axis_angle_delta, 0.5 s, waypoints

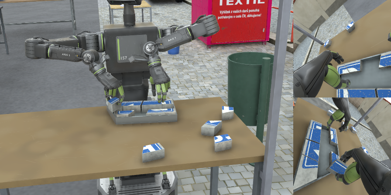R 425 -122 103, -1 -1 -100, 60 80 -2, 40, tips 15 19 124, 24 74 126, 6 74 126, -10 43 56, -22 42 50. L 435 77 107, -3 1 -100, -97 -23 2, 65, tips 15 -7 124, 24 -87 125, 6 -87 125, -10 -40 66, -21 -39 59. Base. Camera 1963 -162 705, -93 11 -36, 14 99 -3

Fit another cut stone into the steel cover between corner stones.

right position: 1.6 7.9 -0.1; rotation: 0.00 -0.02 -1.00 40.6; gripper: 2.6; thumb: 0.3 2.8 -0.8; index: -0.1 -1.6 -0.3; middle: 0.0 -1.5 -0.4; ring: 0.0 0.0 0.0; little: 0.0 0.0 0.0
left position: 10.6 10.9 -0.3; rotation: 0.02 -0.04 1.00 19.6; gripper: 6.6; thumb: 0.0 0.1 0.0; index: 0.0 0.0 0.0; middle: 0.0 0.0 0.0; ring: 0.0 0.0 0.0; little: 0.1 0.0 -0.1
base: 0.0 0.0 0.0
